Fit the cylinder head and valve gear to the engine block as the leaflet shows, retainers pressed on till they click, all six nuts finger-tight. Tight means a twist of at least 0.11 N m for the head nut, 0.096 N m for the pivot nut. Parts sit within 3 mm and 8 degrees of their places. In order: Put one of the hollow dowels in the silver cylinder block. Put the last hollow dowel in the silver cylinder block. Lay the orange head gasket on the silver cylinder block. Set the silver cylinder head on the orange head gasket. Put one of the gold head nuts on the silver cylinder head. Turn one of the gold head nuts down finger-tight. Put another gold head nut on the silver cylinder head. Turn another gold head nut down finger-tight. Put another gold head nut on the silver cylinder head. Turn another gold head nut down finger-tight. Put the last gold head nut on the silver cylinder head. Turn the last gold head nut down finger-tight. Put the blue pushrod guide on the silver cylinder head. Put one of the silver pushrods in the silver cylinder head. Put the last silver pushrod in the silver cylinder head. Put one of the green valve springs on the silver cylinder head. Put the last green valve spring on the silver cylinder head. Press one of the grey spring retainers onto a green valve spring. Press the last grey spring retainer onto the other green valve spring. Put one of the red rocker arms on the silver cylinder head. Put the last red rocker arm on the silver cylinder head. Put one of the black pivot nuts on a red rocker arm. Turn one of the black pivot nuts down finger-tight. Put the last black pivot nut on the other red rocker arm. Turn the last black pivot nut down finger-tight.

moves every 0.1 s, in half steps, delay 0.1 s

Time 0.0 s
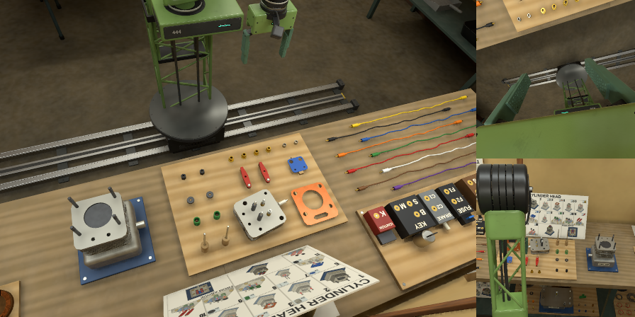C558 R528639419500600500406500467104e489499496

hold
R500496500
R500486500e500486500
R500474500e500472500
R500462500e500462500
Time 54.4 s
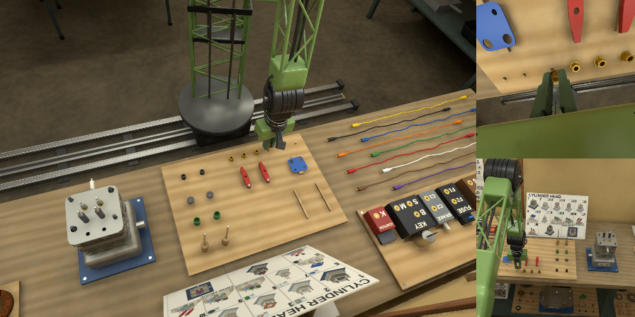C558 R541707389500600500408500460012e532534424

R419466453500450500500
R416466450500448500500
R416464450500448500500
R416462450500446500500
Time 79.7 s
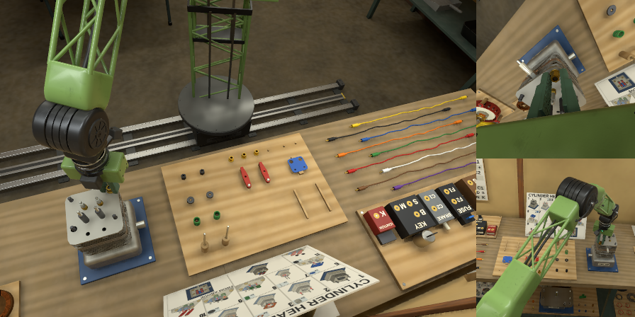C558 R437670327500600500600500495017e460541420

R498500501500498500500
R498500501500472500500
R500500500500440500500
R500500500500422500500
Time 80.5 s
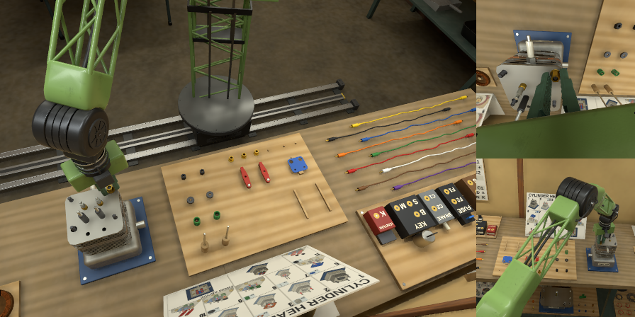C558 R437670328500600500576500565017e460541420

R500500500500418500500
R500500500500418500500
R500500500500418500500
R500500500500420500500
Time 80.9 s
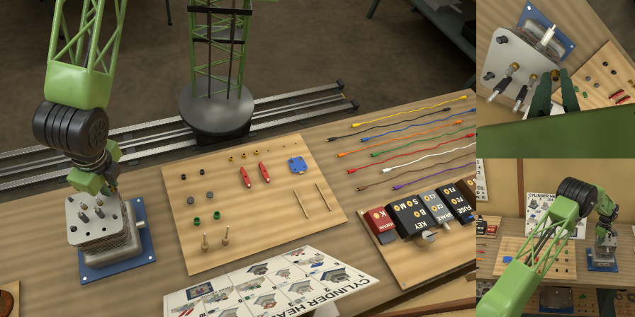C558 R437670328500600500523500597017e460541420

R500500500500420500500
R500500500500418500500
R500500500500418500500
R500500500500418500500
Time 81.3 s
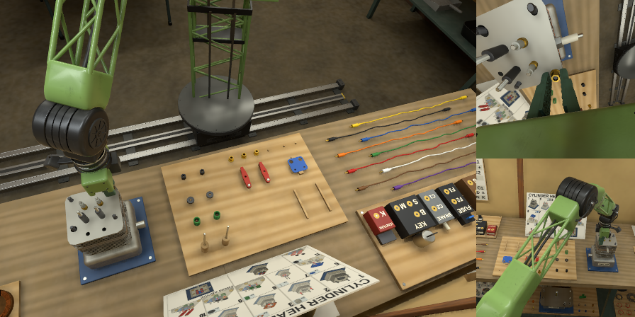C558 R437670328500600500462500593017e460541420

R500500500500418500500
R500500500500420500500
R500500500500420500500
R500500500500418500500
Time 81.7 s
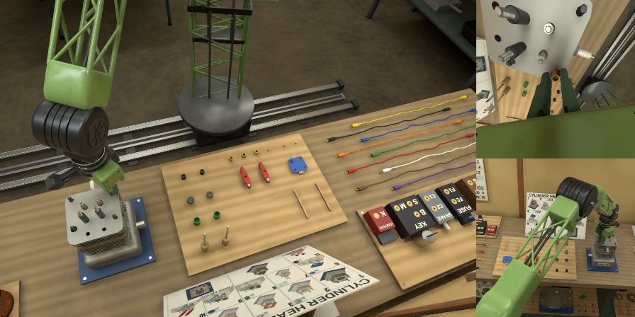C558 R437670328500600500416500554017e460541420

R500500500500418500500
R500500500500418500500
R500500500500418500500
R500500500500420500500
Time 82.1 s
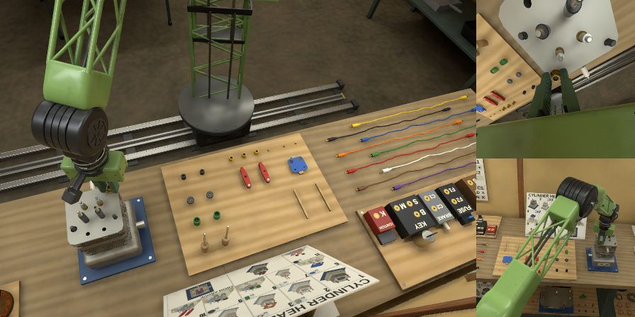C558 R437670328500600500401500487017e460541420

R500500500501420502500
R500500500501418502500
R500500500500418500500
R500500500500420500500
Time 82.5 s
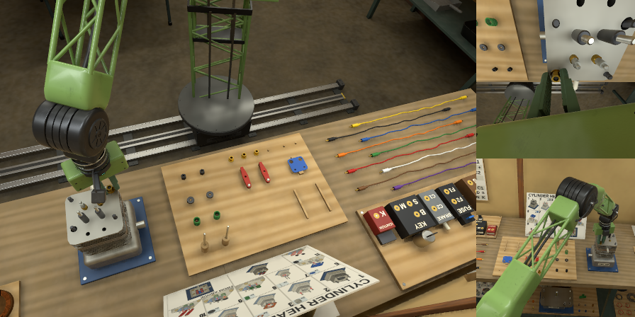C558 R437670327500600500422500437017e460541420

R500500500500446500500
hold
hold
R500500500500500500483
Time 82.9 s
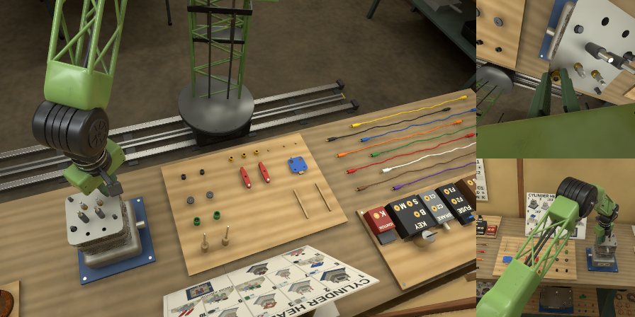C558 R437670327500600500445500416017e460541420

R500500500
hold
hold
R500500500500502500500
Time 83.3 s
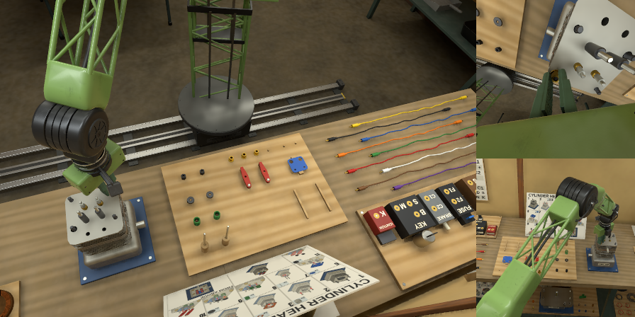C558 R437670327500600500446500416012e460541420

R500500500500528500500
R500500500500562500500
R500500500500578500500
R500500500500580500500
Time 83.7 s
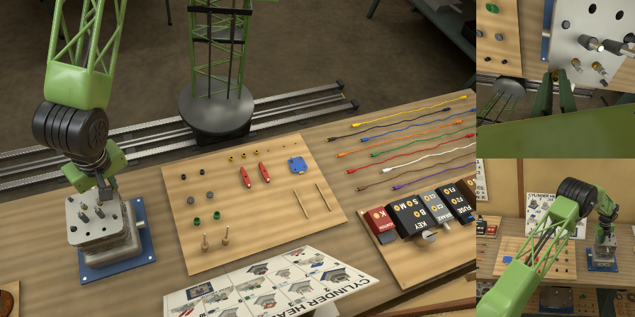C558 R437670327500600500423500436012e460541420

R500500500500580500500
R500500500500582500500
R501500502500582500500
R501500502500582500500
